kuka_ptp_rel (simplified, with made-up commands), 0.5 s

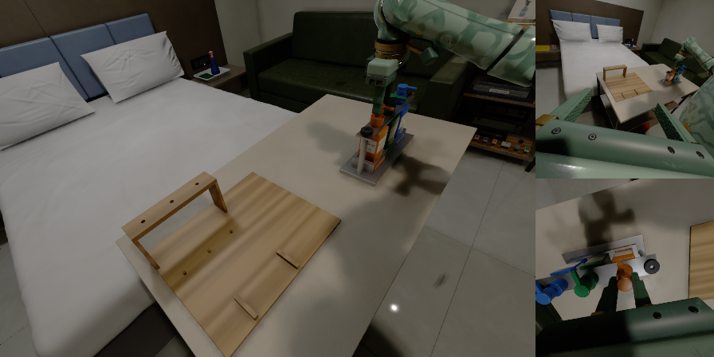R joints -42 32 77 101 108 -140 55, 36 -656 201, -1 0 -100, 76 65 -1, 24. L joints 38 51 -25 125 -93 69 -54, 395 108 425, 14 -93 -35, -99 -13 -6, 110. Torso joints 434. Base. Camera 350 -117 509, -1 -74 -67, -99 12 -12

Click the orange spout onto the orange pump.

R: PTP_REL {A1 -0.68, A2 -0.09, A3 -1.28, A4 -0.78, A5 -2.34, A6 3.70, A7 -2.46}
R: GRIP(0.0)
L: PTP_REL {A1 0.32, A2 -0.14, A3 -0.18, A4 0.05, A5 -0.23, A6 0.05, A7 0.34}
